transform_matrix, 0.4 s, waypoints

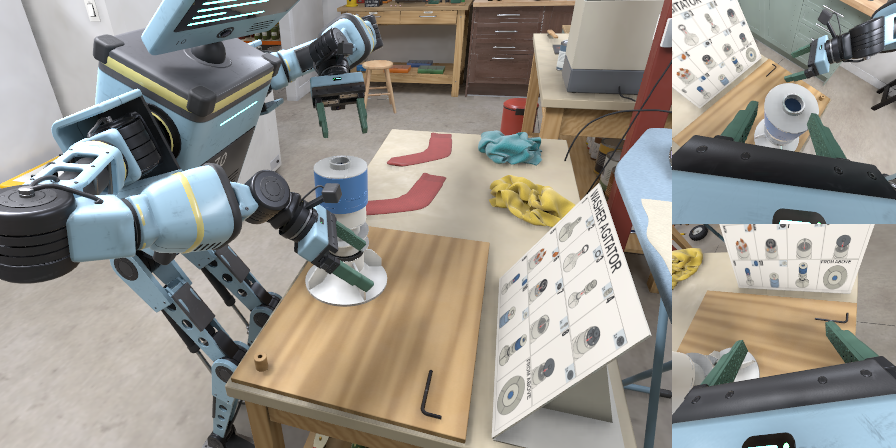R 509 -253 966, 69 27 -67, 36 -93 0, 110. L 411 -13 1118, 36 -71 -61, -90 -44 -2, 70. Camera 698 -890 1443, -29 81 -51, 95 31 -5
right matrix: 0.626 0.360 0.692 0.509 0.238 -0.933 0.270 -0.253 0.743 -0.004 -0.670 0.966; gripper: 0.110
left matrix: 0.248 -0.899 0.362 0.411 -0.552 -0.438 -0.709 -0.013 0.796 -0.024 -0.605 1.118; gripper: 0.070

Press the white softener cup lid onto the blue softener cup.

right matrix: 0.626 0.360 0.692 0.509 0.239 -0.933 0.269 -0.253 0.742 -0.003 -0.670 0.966
left matrix: 0.248 -0.899 0.360 0.410 -0.552 -0.437 -0.710 0.087 0.796 -0.023 -0.605 1.127
